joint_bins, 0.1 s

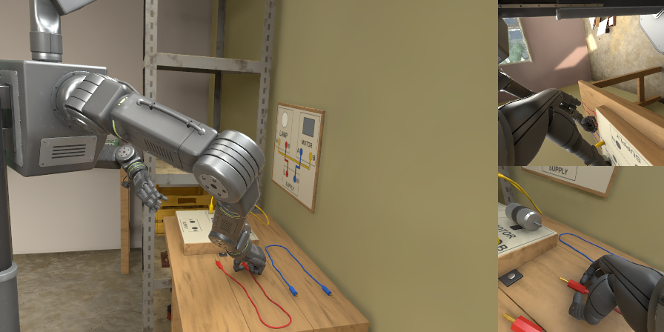R joints 52 73 -104 111 -8 -33 132, 430 -304 -2, 15 38 -91, 93 -37 0, 8, tips 14 24 90, 15 54 92, 5 37 62, -8 34 56, -18 33 50. L joints 23 46 -53 121 90 -46 -119, 362 11 114, 52 -63 -58, 77 64 0, 81, tips 13 10 103, 18 -89 104, 3 -90 105, -11 -90 102, -24 -88 86. Torso joints 772. Base. Camera -267 -942 492, 71 67 -21, 69 -72 7

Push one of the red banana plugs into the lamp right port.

128 128 128 128 128 128 128 27 128 128 128 128 128 128 128 128 128 128 128 128 128 128 128 128 128 128 128 128 128 128 255 128 128 128 128 128 128 128 128 128 128 128 128 128 128 128 128 128 128 128
